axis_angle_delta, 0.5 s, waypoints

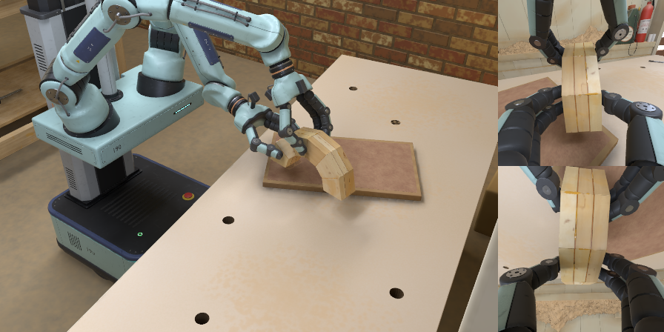R 810 -65 170, 53 -7 -85, 17 99 3, 51, tips 0 -39 177, 15 34 178, -15 34 178. L 729 -49 111, 95 -18 -24, -19 -98 0, 51, tips 0 39 176, 15 -34 178, -15 -34 178. Camera 1344 -1070 900, -48 66 -58, 81 58 -1

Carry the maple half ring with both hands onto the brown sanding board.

right position: 0.4 12.0 -1.0; rotation: -0.02 -0.04 1.00 11.4; gripper: 3.6; thumb: 0.0 2.7 -0.8; index: 0.0 -2.1 -0.5; middle: 0.0 -2.1 -0.5
left position: 0.2 10.4 -1.2; rotation: 0.01 -0.02 1.00 11.4; gripper: 3.6; thumb: 0.0 -2.6 -0.8; index: 0.0 2.2 -0.6; middle: 0.0 2.2 -0.6
